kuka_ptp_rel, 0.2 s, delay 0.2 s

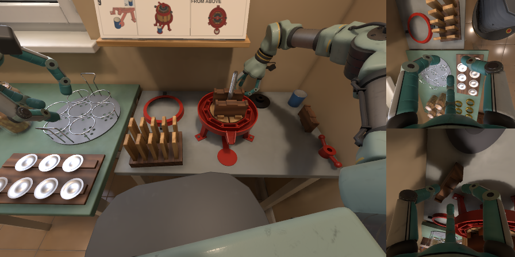R joints 105 41 -123 61 -77 76 10, 633 -343 86, 14 25 -96, -92 38 -3, 49, tips 0 -32 147, 28 16 147, -28 16 146. L joints 119 56 -75 125 -100 116 -129, 366 204 328, 21 -24 -95, -96 -25 -15, 48, tips 0 32 146, 28 -16 147, -28 -16 147. Torso joints 254. Base. Head -11 51. Camera 100 -15 523, 61 -12 -78, -19 -98 0

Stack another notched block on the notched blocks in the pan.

R: PTP_REL {A1 -0.06, A2 -0.06, A3 0.02, A4 -0.14, A5 0.02, A6 0.05, A7 -0.08}
R: GRIP(48.5)
L: PTP_REL {A1 -0.03, A2 -0.02, A3 -0.03, A4 -0.06, A5 -0.03, A6 -0.01, A7 -0.05}
L: GRIP(47.5)
